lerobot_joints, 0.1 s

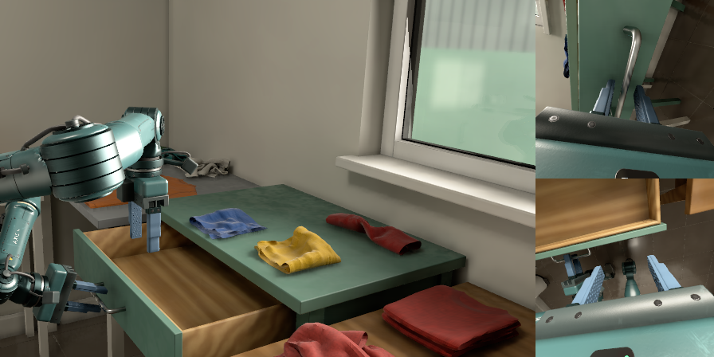R joints 109 42 -101 102 -76 89 58, 456 -179 930, 0 0 -100, 0 -100 0, 70. L joints 72 9 -128 111 -2 -102 36, 431 26 727, 93 1 -37, -37 0 -93, 32. Torso joints 285. Base. Camera 82 -1105 1291, 55 80 -24, 83 -56 4
{"right_j1.pos": 109.2, "right_j2.pos": 42.4, "right_j3.pos": -100.9, "right_j4.pos": 101.8, "right_j5.pos": -75.8, "right_j6.pos": 89.2, "right_j7.pos": 57.8, "right_grip.pos": 64, "left_j1.pos": 72.2, "left_j2.pos": 9.3, "left_j3.pos": -127.5, "left_j4.pos": 111.2, "left_j5.pos": -2.3, "left_j6.pos": -101.9, "left_j7.pos": 36.4, "left_grip.pos": 29, "t1.pos": 285.1, "forward.pos": 0.0, "left.pos": 0.0, "turn_left.pos": 0.0}

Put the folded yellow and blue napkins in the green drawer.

{"right_j1.pos": 109.3, "right_j2.pos": 42.4, "right_j3.pos": -100.9, "right_j4.pos": 101.8, "right_j5.pos": -75.8, "right_j6.pos": 89.2, "right_j7.pos": 57.8, "right_grip.pos": 64, "left_j1.pos": 72.4, "left_j2.pos": 8.6, "left_j3.pos": -128.4, "left_j4.pos": 114.0, "left_j5.pos": -1.9, "left_j6.pos": -105.3, "left_j7.pos": 37.2, "left_grip.pos": 29, "t1.pos": 284.6, "forward.pos": -0.1, "left.pos": 0.0, "turn_left.pos": 0.0}
